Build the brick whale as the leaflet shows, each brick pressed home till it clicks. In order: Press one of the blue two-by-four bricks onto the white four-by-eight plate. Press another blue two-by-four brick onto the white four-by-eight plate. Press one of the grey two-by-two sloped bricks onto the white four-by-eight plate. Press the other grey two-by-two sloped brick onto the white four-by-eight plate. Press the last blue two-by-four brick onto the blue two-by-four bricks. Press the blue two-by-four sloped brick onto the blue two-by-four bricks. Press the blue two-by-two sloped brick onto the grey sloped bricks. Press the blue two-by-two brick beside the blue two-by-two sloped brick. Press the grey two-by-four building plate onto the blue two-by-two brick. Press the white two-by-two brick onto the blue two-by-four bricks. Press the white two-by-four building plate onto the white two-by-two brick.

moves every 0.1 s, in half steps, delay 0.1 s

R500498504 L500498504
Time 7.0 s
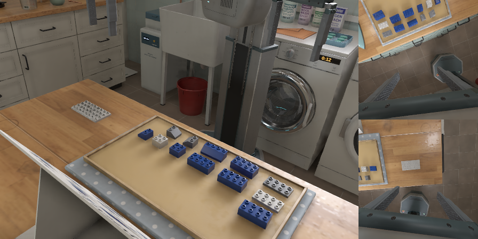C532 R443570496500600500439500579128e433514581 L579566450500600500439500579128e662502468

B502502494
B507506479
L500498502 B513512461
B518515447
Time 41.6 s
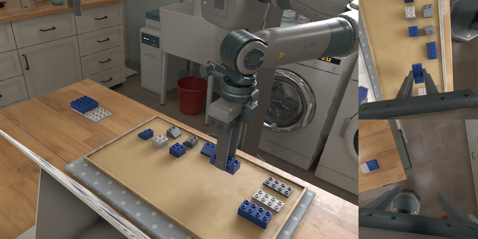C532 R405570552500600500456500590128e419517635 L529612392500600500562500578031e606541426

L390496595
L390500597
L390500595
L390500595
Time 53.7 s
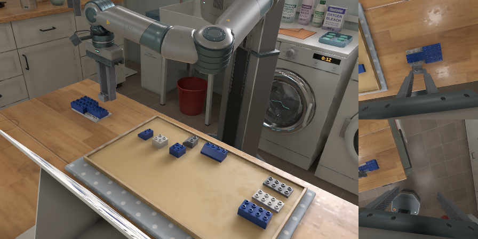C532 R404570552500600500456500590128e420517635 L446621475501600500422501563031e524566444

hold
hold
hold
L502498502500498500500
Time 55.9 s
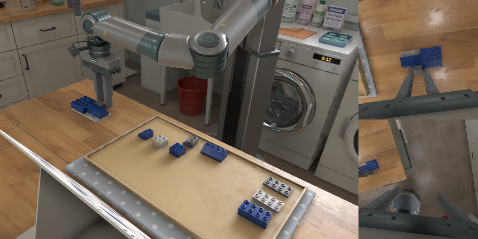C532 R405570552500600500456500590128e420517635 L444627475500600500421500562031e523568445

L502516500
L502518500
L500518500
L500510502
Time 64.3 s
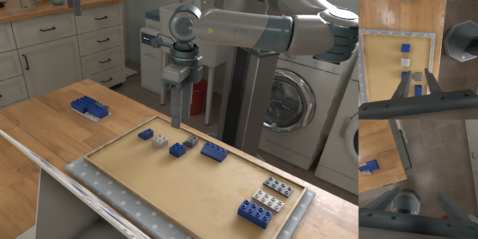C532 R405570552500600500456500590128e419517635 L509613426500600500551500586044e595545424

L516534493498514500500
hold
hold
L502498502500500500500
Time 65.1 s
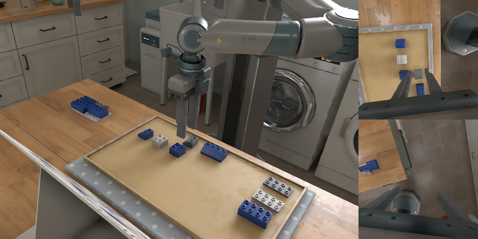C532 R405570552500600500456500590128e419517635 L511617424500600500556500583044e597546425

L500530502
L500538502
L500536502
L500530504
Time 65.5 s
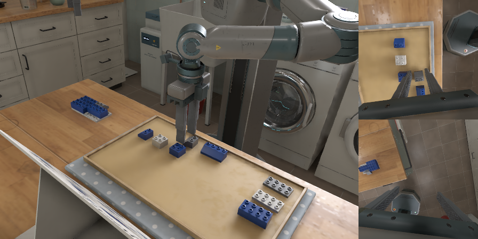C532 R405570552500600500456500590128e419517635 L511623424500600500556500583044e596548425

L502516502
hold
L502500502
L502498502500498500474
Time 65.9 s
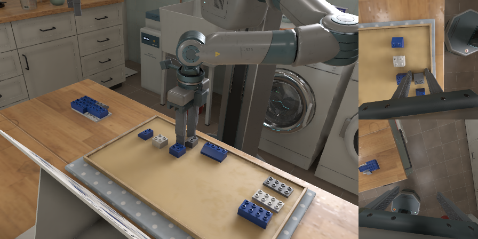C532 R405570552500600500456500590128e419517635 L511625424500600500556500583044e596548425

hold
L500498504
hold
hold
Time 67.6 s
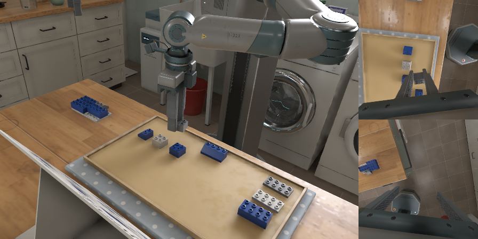C532 R405570552500600500456500590128e420517635 L498614429501600501534499594031e583549424

L370496555498430500500
L372500555498430502500
L372502555500430502500
L370502555498430502500
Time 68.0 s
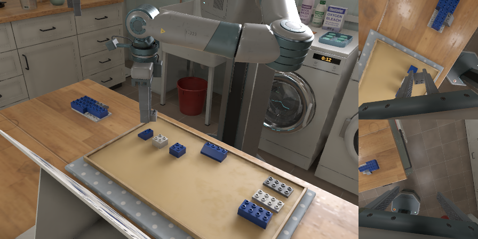C532 R405570552500600500456500590128e419517635 L477614438501600500495500600031e561554426

L370502555500430502500
L370502555498430500500
L370502555498430500500e366512557
L370502555498430502500e366506563
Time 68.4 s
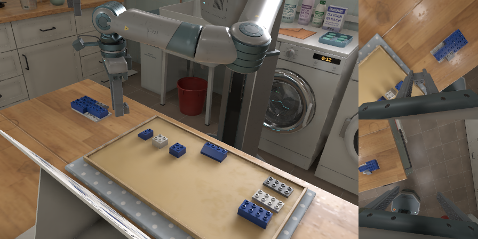C532 R405570552500600500456500590128e420517635 L456615446501600500457500590031e539558433

L372506555498430502500e373502569
L380524551498434502500
L394542544498440502500
L425556531498460502500
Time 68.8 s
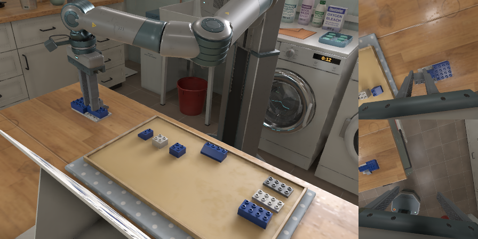C532 R405570552500600500456500590128e419517635 L435618454501600500427501568031e519559444

L461558518
L488542504
hold
hold
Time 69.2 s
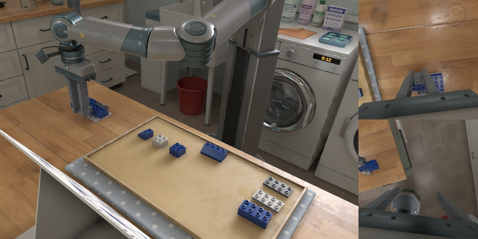C532 R405570552500600500456500590128e419517635 L430626456501600500421501561031e515562449

hold
hold
hold
hold
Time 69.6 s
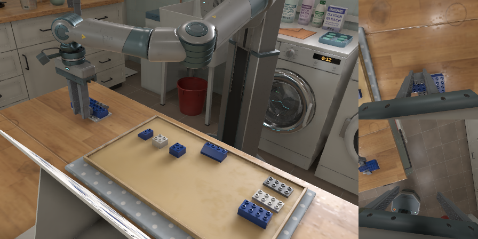C532 R405570552500600500456500590128e420517635 L430626456501600500421501561031e515562448

L502498502
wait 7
L502500506500498502500
L502504510
L502506510
L502506506
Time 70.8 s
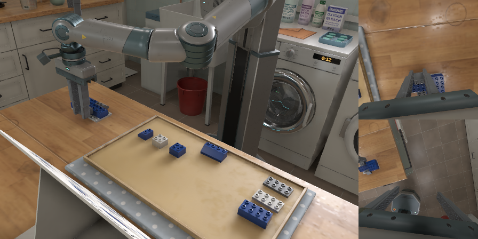C532 R405570552500600500456500590128e419517635 L430627457500600500420500561031e516563448

L500504504
L502504502
L502508502
L502514502
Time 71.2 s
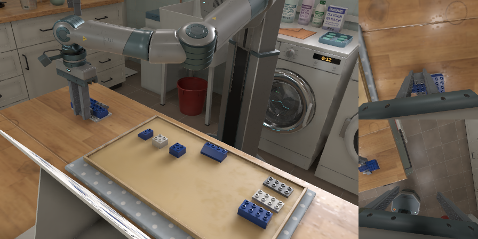C532 R405570552500600500456500590128e419517635 L430628457500600500420500561031e516564449

L502516502
L502516502
L502512502
hold
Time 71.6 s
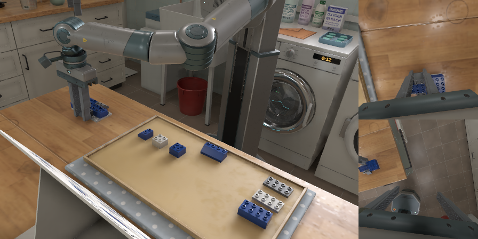C532 R405570552500600500456500590128e419517635 L430629457500600500420500561031e515564449

L502506502
L502500502
hold
hold
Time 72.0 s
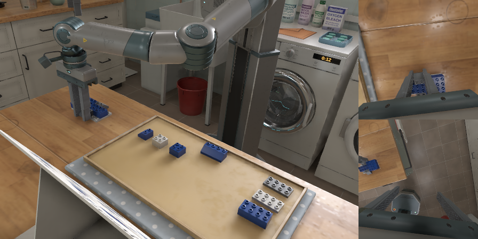C532 R405570552500600500456500590128e419517635 L430629457500600500420500561031e515564449

hold
L504500500500500500512
L504498500
hold
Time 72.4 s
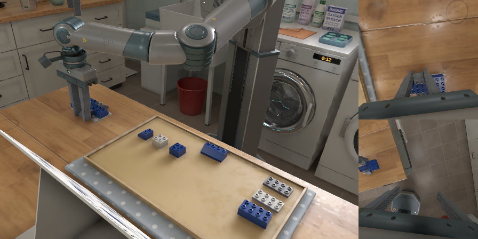C532 R405570552500600500456500590128e420517635 L430629457500600500421500561043e516564449

hold
L502492502
L502476502
L504454500500502500500
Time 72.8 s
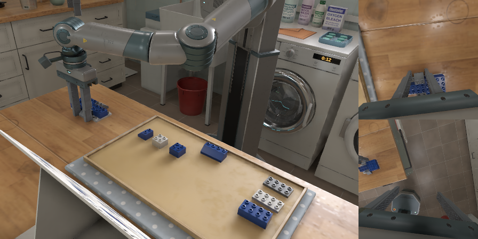C532 R405570552500600500456500590128e419517635 L430629457500600500421500561043e516564449

L516424489500512500500
L531406475500522500500
L560416454500532500500e542458454
L581440435500536500500e570466443
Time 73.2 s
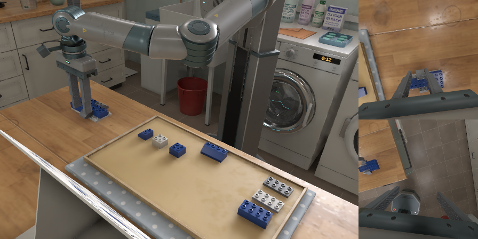C532 R404570552500600500456500590128e419517635 L433617455500600500425500566043e519558444

L599468420500538498500e586478440
L605484414500538498500e598484442
L606492412500540498500
L608494412500540498500
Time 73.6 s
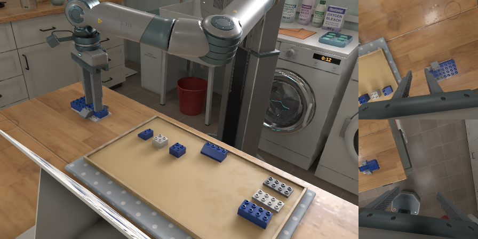C532 R405570552500600500456500590128e420517635 L448612442500600499441500581043e535555434

L608494412500540500500
L609496414502538500500
L609496414500538500500
L606496412500538498500
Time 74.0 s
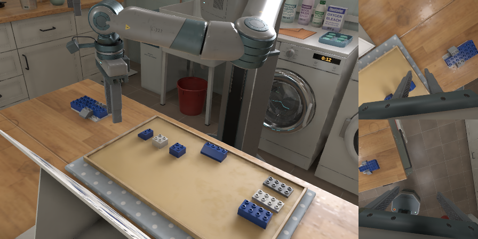C532 R405570552500600500456500590128e420517635 L463611429499600500458500591043e549554429

L607494414500540498500
L607494414500540498500
L606494412500540500500
L606494412500538500500
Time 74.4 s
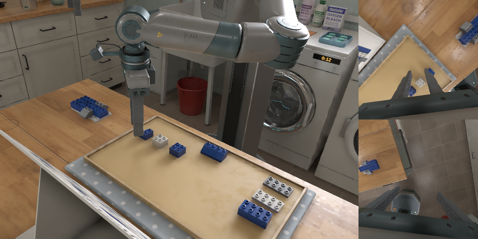C532 R405570552500600500456500590128e419517635 L482611413500600500482500598043e569551424

L606496412500538500500e584476493
L607494414498538500500e578474495
L607494414498540500500
L607494414498540500500
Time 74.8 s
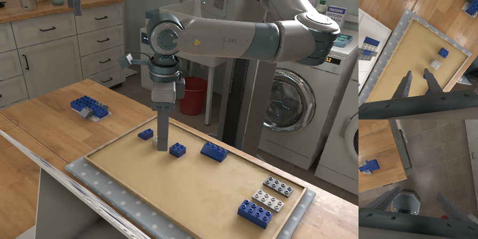C532 R405570552500600500456500590128e419517635 L500610399500600500503500600043e584546423

L606496412500540498500
L606496412500538498500
L606496412500538500500
L606494412498538500500
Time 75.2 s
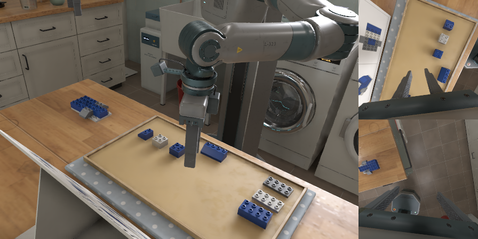C532 R405570552500600500456500590128e419517635 L517610384500600501525499597043e594544424

L606494412498540500500
L607496414498540500500
L605506416498538500500
L597518422498536500500
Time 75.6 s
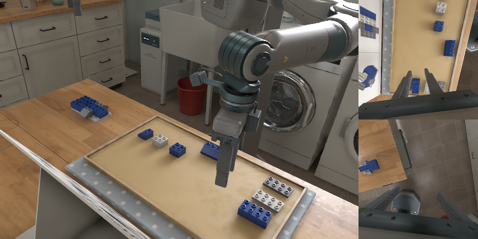C532 R405570552500600500456500590128e419517635 L534610370500600501546499589043e600542425

L572532441498528500500
L545540464498520498500
L519532487
hold
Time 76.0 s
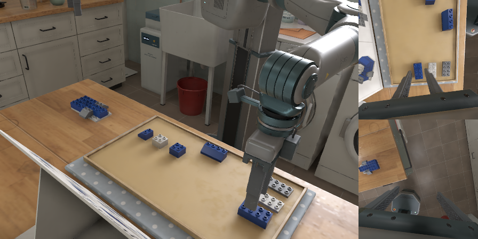C532 R405570552500600500456500590128e419517635 L545616360500600501559499581043e601543425

hold
L502498502
hold
L502498502
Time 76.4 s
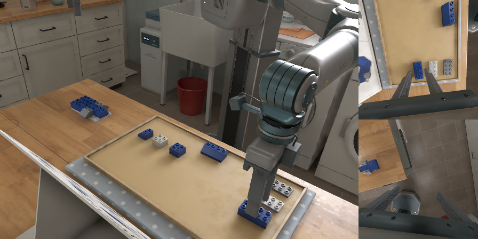C532 R405570552500600500456500590128e419517635 L546617360500600500560499580043e601543425

L500506504
L500518504
L500528504
L502534502500500502500
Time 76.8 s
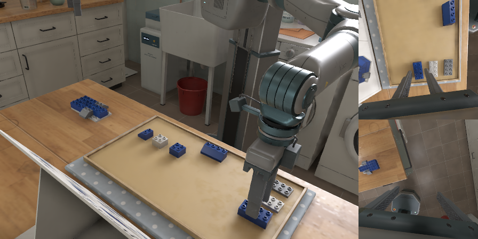C532 R405570552500600500456500590128e419517635 L546619360500600500560500580043e600544425

L502528502
L502518502
hold
L500498504498500500500
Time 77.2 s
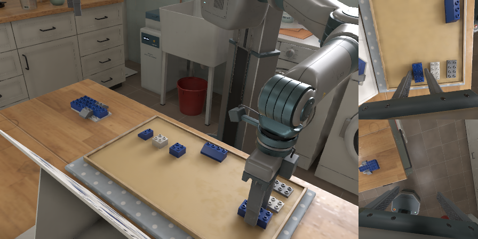C532 R405570552500600500456500590128e419517635 L546624360500600500560500580043e600545425

L500496504498500500475
hold
hold
hold
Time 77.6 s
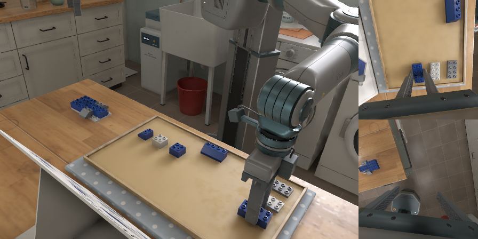C532 R405570552500600500456500590128e419517635 L546624360500600500560500580031e601545425

L500486502
L500464504
L489440516500494500500
L467422537500484500500e502474498
L440426562500474500500
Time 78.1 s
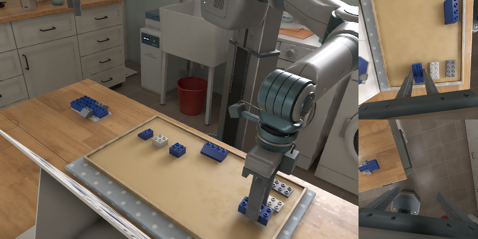C532 R405570552500600500456500590128e419517635 L545618361500600500559500581031e602543425

L417446585502466500500
L404470598502462500500
L398488604502460500500
L398494606502460500500
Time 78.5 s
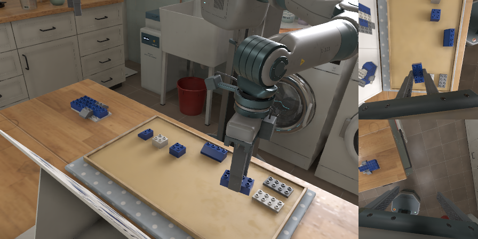C532 R405570552500600500456500590128e419517635 L532610373500600499543501590031e600541425

L398496606502460500500
L398496606502460500500
L398496606502460500500
L396496606500460502500
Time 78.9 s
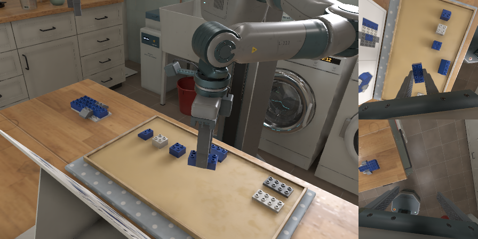C532 R405570552500600500456500590128e419517635 L515610390501600500521500598031e592544424

L396496606500460502500
L398496606500460500500e416520499
L398496604502460500500
L398496604502460500500
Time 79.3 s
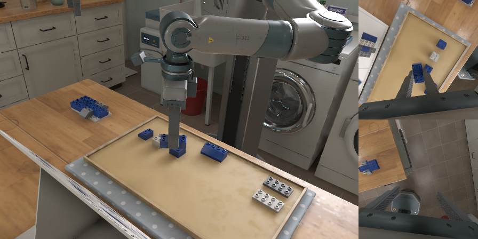C532 R405570552500600500456500590128e420517635 L498610406500600499499501600031e580548423

L398496604500460500500
L398498606500460502500
L398496606500460502500
L398496604500460502500
